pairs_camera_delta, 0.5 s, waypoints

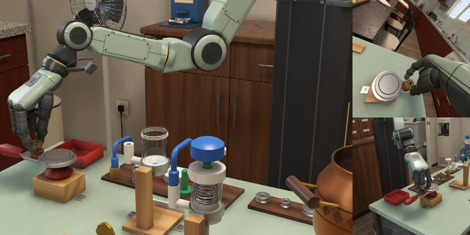R -324 55 1208, 0 95 32, -80 20 -57, 3, tips 1 42 149, 38 74 150, 8 54 84, -14 50 75. Camera 563, 0 -95 -33

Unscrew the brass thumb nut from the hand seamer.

position x=+0 y=+0 z=+0 grip=-1 thumb thumb_x=+19 thumb_y=+2 thumb_z=-2 index index_x=-16 index_y=-3 index_z=-2 middle middle_x=+0 middle_y=+0 middle_z=+0 ring ring_x=+0 ring_y=+0 ring_z=+0
